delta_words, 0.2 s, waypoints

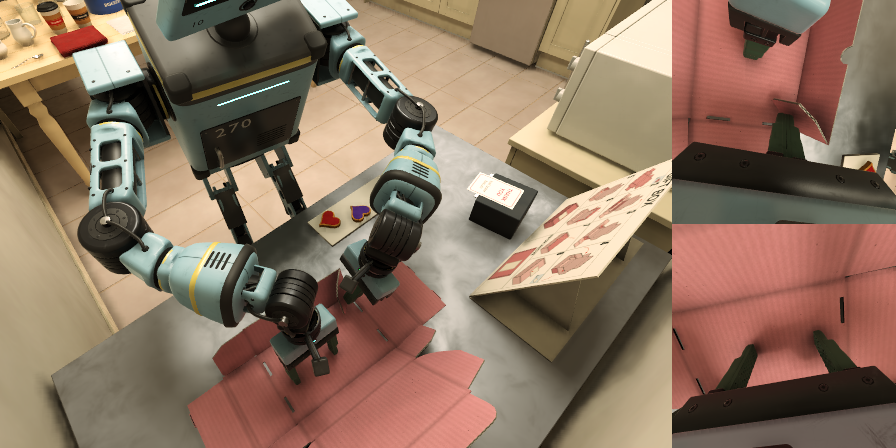R -64 739 266, 10 99 -12, -78 0 -62, 80. L 9 702 387, -35 93 -3, -55 -18 82, 0. Base. Camera 1555, -2 77 64, 100 3 0

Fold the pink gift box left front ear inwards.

R left 1 down 14 away 2 tipaway 0 open 1 L left 12 down 4 near 3 tipaway 1 tipright 1 open 4 B500500500
